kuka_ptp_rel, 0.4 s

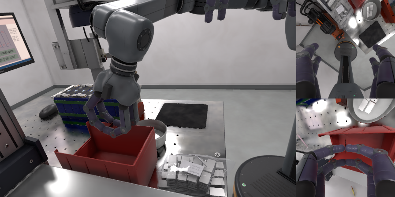R joints 98 10 -113 39 -92 72 81, 873 -118 144, 35 -24 -91, -57 71 -41, 0, tips 22 -10 156, 22 9 155, -22 8 155, -22 -8 155. L joints 122 31 -99 89 -63 98 -33, 535 17 391, 0 0 -100, 0 -100 0, 151, tips 22 88 176, 22 -88 176, -22 -88 176, -22 88 176. Torso joints 659. Camera 917 323 415, -34 -84 -42, -89 43 -13

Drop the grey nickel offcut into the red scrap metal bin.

R: PTP_REL {A1 -2.66, A2 -5.32, A3 0.90, A4 -10.63, A5 0.68, A6 -0.34, A7 -5.05}
R: GRIP(0.0)
L: PTP_REL {A1 -0.02, A2 -0.02, A3 -0.01, A4 -0.05, A5 -0.01, A6 0.00, A7 -0.03}
